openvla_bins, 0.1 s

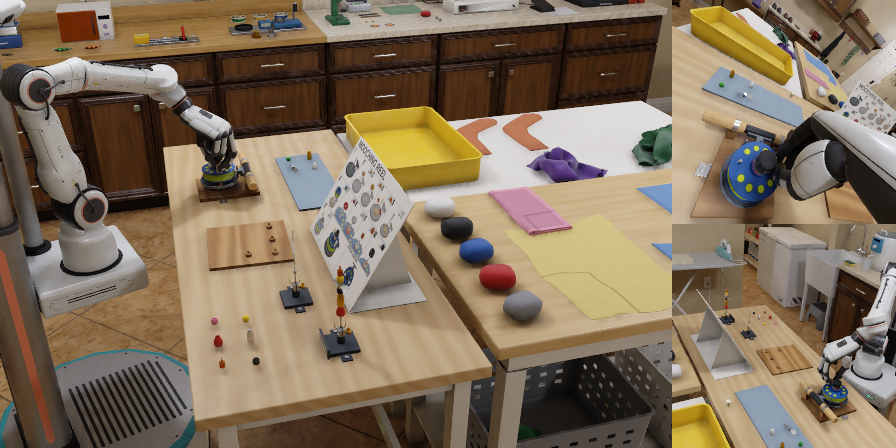R -359 -182 2215, 2 89 46, 99 3 -10, 5, tips 21 54 176, 33 82 177, 9 79 177, -14 61 80, -31 59 72. Base. Camera 999, -2 -88 -48

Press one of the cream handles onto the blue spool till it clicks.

128 128 128 128 128 128 0 127 122 131 129 130 129 128 130 130 128 128 127 128 128 128 128 128 128
